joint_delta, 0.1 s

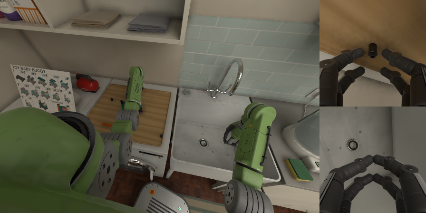R joints 0 -12 79 46 120 149 -68, 511 -181 67, 0 0 -100, -99 -13 0, 0, tips 18 -5 146, 18 8 146, -18 7 146, -18 -6 146. L joints 24 34 20 52 138 97 87, 662 525 34, 29 35 -89, -78 63 0, 28, tips 18 22 146, 18 -22 147, -18 -22 147, -18 22 147. Torso joints 689. Base. Camera 103 56 683, 57 26 -77, 43 -90 1

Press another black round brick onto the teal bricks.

Rt500502499i500496499m500497498r500504498 L500500500500500500500493t500496500i500505500m500504500r500496500 B500500500
